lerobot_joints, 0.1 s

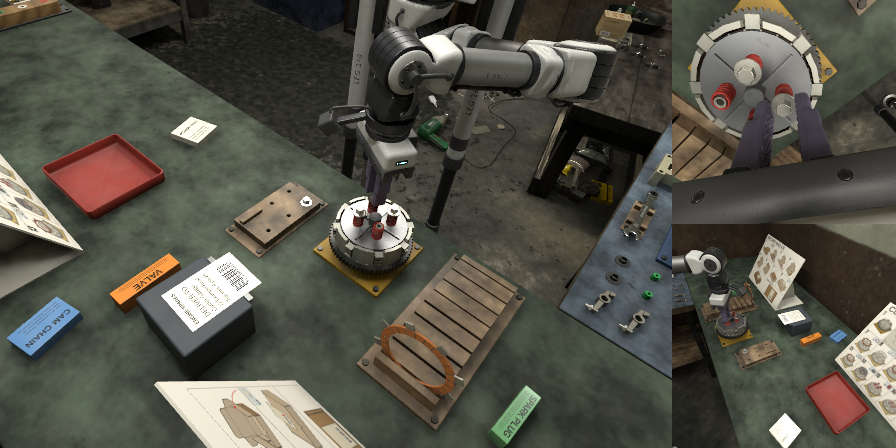R joints -65 104 74 110 71 100 1, 674 55 119, 0 0 -100, -77 -64 0, 21. Torso joints 544. Base. Camera 1192 152 610, -64 -20 -74, -36 93 7
{"j1.pos": -65.0, "j2.pos": 103.7, "j3.pos": 73.7, "j4.pos": 110.5, "j5.pos": 71.3, "j6.pos": 99.8, "j7.pos": 1.1, "grip.pos": 19, "t1.pos": 543.8, "forward.pos": 0.0, "left.pos": 0.0, "turn_left.pos": 0.0}

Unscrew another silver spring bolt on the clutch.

{"j1.pos": -65.0, "j2.pos": 103.3, "j3.pos": 73.5, "j4.pos": 110.4, "j5.pos": 71.5, "j6.pos": 100.1, "j7.pos": 31.2, "grip.pos": 19, "t1.pos": 544.3, "forward.pos": -0.2, "left.pos": 0.1, "turn_left.pos": 0.0}
